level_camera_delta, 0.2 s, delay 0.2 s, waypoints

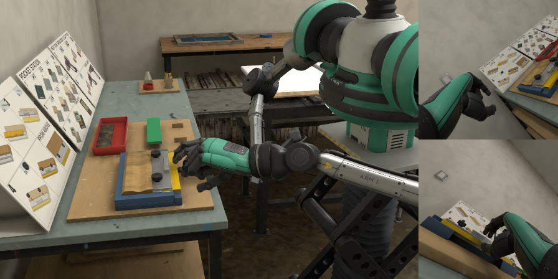R -87 501 999, -93 34 -13, -34 -94 -5, 17, tips 15 31 125, 23 63 126, 6 63 125, -10 40 66, -22 39 60. L -34 385 702, -60 77 22, 72 64 -26, 13, tips 15 -27 125, 15 -67 125, 7 -43 74, -10 -41 65, -21 -39 59. Base. Camera 559, -1 40 92, 100 1 0

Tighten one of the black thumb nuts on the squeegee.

R520480500500500500522t501488500i500510500m500510500r500500500l500500500 L499501500500500500499t500500499i500500500m500501499r500500500l500500499 B500500500
